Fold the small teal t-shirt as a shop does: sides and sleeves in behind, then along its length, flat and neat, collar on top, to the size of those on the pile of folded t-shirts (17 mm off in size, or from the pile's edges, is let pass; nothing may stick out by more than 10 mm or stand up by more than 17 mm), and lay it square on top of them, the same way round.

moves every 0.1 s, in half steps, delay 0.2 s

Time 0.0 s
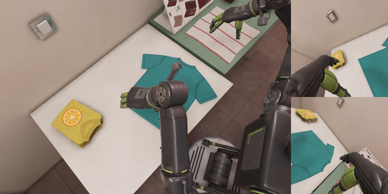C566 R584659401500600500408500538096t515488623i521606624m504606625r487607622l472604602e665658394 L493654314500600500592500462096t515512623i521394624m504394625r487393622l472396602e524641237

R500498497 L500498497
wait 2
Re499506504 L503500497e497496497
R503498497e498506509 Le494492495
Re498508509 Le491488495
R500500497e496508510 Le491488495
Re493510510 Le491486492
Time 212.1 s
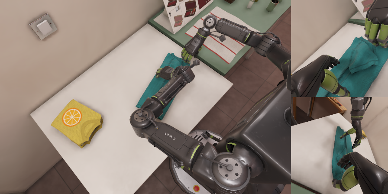C566 R561724413500600500428500431045t515517624i521577625m504577625r488578622l472580609e642678396 L524722380499600500563501423086t515502626i521402626m504400625r487403621l473404607e495664299

L502496521500522500500t500499499i500502499m500505500r500505500
L503494524500522500500t500496500i500504500m500505500r500504500l500503501
L504494526500522500500t500494500i500505500m500505500r500505500l500504502
L504496528498522499500t500494500i500505500m500505500r500504500
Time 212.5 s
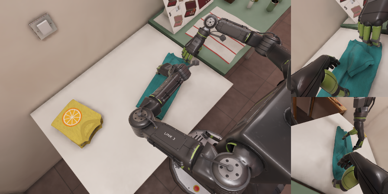C566 R562724414500600500428500431045t515517624i521577625m504577625r488578622l472580609e642678396 L525722385499600500550500413080t515501624i521406625m504407625r487408621l472406607e495663300

L505496531498522499500t500495500i500504500m500505500r500505500l500506501
L504496533500522500500t500495500i500505500m500505500r500504500l500504500
L504496535501520498500t500498500i500501500m500501500r500504500l500503500
L503494537501520498500t500492500i500504500m500501500r500504500l500501499
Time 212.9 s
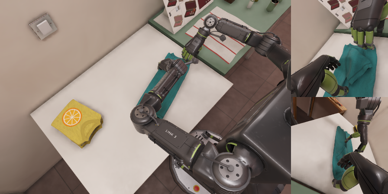C566 R562724414500600500428500431045t515517624i521577625m504577625r488578622l472580609e642678396 L525721392499600498534499406067t515494624i521412625m504413625r487414621l473414610e497661303

L503494537500520500500t500495500i500505500m500505500r500505500l499497498
L505496537500520500500t500495500l499496498e523490526
L505498537500518500500t500496500i500505500m500505500r500505500l499500498e526488529
L503496537500516500500t500496500i500505500m500505500r500503500l499502498e530498526
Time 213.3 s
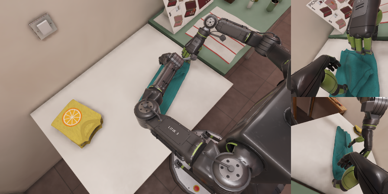C566 R562724414500600500428500431045t515517624i521577625m504577625r488578622l472580609e642678396 L526721399500600498521498402058t515488624i521416625m504415625r488418621l473419611e500660307

L504496535500516500500i500502500m500501500r500504500l499505498e531500527
L504498533500516500500t500498500i500503500m500503500l500497499
L504496533502514501500t500497500m500501500r500503500l500503500
L505496531503514499500t500492499i500505499m500503499
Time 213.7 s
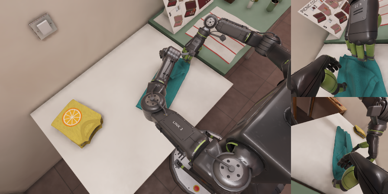C566 R562724414500600500428500431045t515517624i521577625m504577625r488578622l472580609e642678396 L527721409500600497506497400048t515484624i521422625m504421625r488423621l472421609e508658315

L504498528500512500500t500496500i500505500m500505500r500503500
L502498526500510500500i500502500m500502500l500503500
L504498522500510500500t500494499i500504500m500503500
L501498511t500499500i500501500m500501500
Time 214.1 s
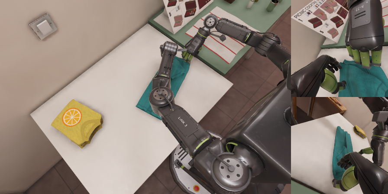C566 R562724414500600500428500431045t515517624i521577625m504577625r488578622l472580609e642678396 L528721416500600497497497400039t515479624i521426625m504424625r488426621l472423609e514659319

Lt500493499i500504500m500502500
L499496496t500503501i500499500
hold
L501496496
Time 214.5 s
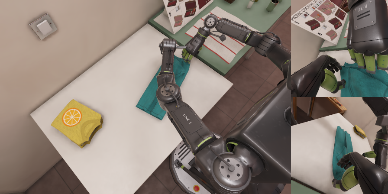C566 R562724414500600500428500431045t515517624i521577625m504577625r488578622l472580609e642678396 L528721419500600497493497400034t515476624i521429625m504427625r488427621l472425609e520659322

L501496496500502500500
R499498497 L499496496 B500500499
R493498496502498501500 L492498491500498500500 B500500497
R486496491502496501500 L483498486500496500500 B500500493
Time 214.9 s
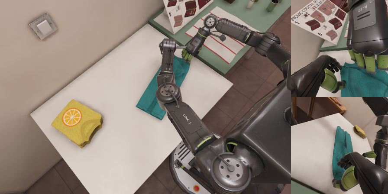C566 R562724414500600500428500431045t515517624i521577625m504577625r488578622l472580609e642678396 L528721419500600497492497400036t515478625i521427625m504427625r488427621l472425609e520659322

R478496489500496500500 L478498483500494500500 B500500488
R472498487500494500500 L473496479500494500500 B500500485
R468498487500492500500 L467496478502494501500 B500500483
R464498486500492500500 L461498475502492501500 B500500481
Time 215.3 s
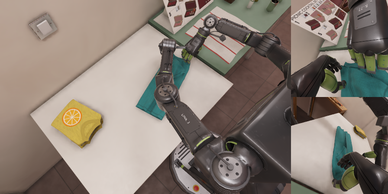C566 R561724414500600500428500431045t515517624i521577625m504577625r488578622l472580609e641678396 L528721419500600497493497400036t515478625i521427625m504427625r488427621l472425609e518659322

R462498486500492500500 L462498473500492500500 B500500479
R463496484500492500500 L461498474498492500500e471494483 B500500479
R464496486500492500500 L463498475500492500500e471492483 B500500480
R468498487502492500500 L466496476500492500500 B500500482
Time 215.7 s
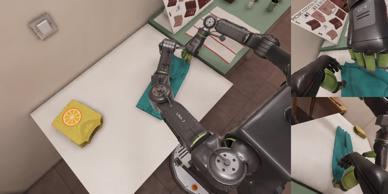C566 R561724414500600500428500431045t515517624i521577625m504577625r488578622l472580609e640678394 L527721419499600497493497400036t515478625i521427625m504427625r488427621l472425609e512659322

R472498488502494500500 L469496480500494500500 B500500484
R477498490500496500500 L475498483500494500500 B500500487
R483496491500496500500 L484498487 B500500491
R491496494 L491498492500498500500 B500500495
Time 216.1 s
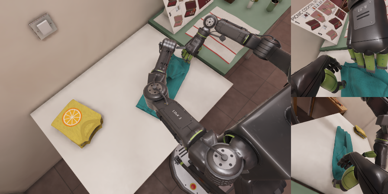C566 R561724414500600500428500431045t515517624i521577625m504577625r488578622l472580609e638678391 L527721419499600497493497400036t515478625i521427625m504427625r488427621l472425609e507658324

L497498495
R499498496
L501496496
hold
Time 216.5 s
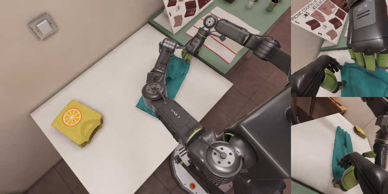C566 R561724414500600500428500431045t515517624i521577625m504577625r488578622l472580609e638677391 L528721419499600497493497400036t515478625i521427625m504427625r488427621l472425609e506658324

hold
hold
L504500503
L509504507502502500500
L513508510
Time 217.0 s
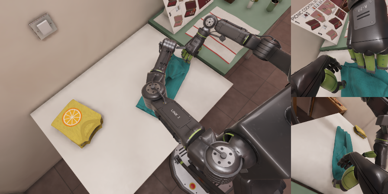C566 R561724414500600500428500431045t515517624i521577625m504577625r488578622l472580609e638677391 L527721419499600497493497400036t515478625i521427625m504427625r488427621l472425609e507658324

L512510512502502500500
L512512512502504498500
L511512510
L509514507502502500500
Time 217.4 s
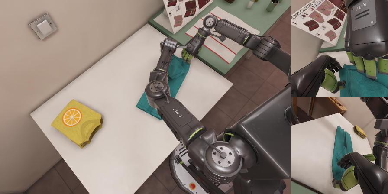C566 R561724414500600500428500431045t515517624i521577625m504577625r488578622l472580609e638677391 L530723422499600498491498400036t515478625i521427625m504427625r488427621l472425609e511660327

L505514505502502500500
L504514501
L502514498
L500514498
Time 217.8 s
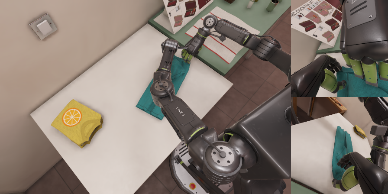C566 R561724414500600500428500431045t515517624i521577625m504577625r488578622l472580609e638677391 L532727425500600499489499401036t515478625i521427625m504427625r488427621l472425609e515662328

L500512498
L501510496
L501508496t500499500r500503500l500503500
L499504496502500500500t500492499i500503500m500502500r500505500l500505500
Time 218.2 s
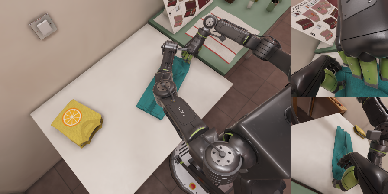C566 R561724414500600500428500431045t515517624i521577625m504577625r488578622l472580609e638677391 L532730425500600499489499401036t515479625i521427625m504427625r488427621l472425609e517664328

L501502496t501486497i500506499m500503499
Lt501481496i500508499m500505499r500503500l500503500
Lt501484496i500508499m500505499r500503500l500503500
L501500496502500498500i500506499m500504499r500503500l500503500
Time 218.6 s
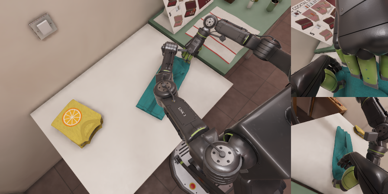C566 R561724413500600500428500431045t515517624i521577625m504577625r488578622l472580609e638677391 L532731425500600500489500401030t515474624i521430625m504429625r488431621l472429609e518664328

Lt501493498i500505499m500504500r500504500l500504500
L499500494502500500500i500504499m500504500
L499500494502500500500i500504499r500503500l500503500
Lt500496499i500504499m500503499r500503500l500503500
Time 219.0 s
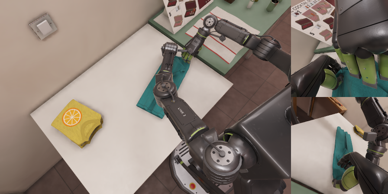C566 R561724414500600500428500431045t515517624i521577625m504577625r488578622l472580609e638677391 L532731425500600500489500401009t516459621i521437624m504434624r488435621l472433609e517665328

L499498496502500500500i500504499
Lt500496499m500503500
Lt501496499i500504499r500501500l500501500
L501498496502500500500r500501500
